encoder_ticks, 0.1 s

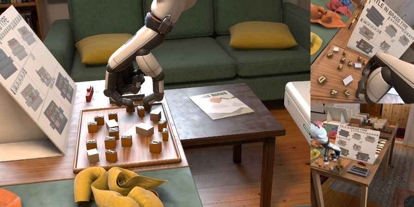R joints -8 7 123 -29 28 29, 577 65 57, -14 2 -99, 97 -18 -14, 10, tips 25 44 155, 25 89 157, 9 62 105, -14 57 94, -31 55 85. Torso joints 431. Camera 503 997 474, 4 -91 -40, -100 -2 -5
1954,2128,3443,1716,2369,2381,10,25,44,155,25,89,157,9,62,105,-14,57,94,-31,55,85,431

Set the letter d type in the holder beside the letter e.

1875,2126,3446,1623,2427,2545,10,25,45,155,24,89,157,9,62,105,-14,57,94,-30,55,84,431
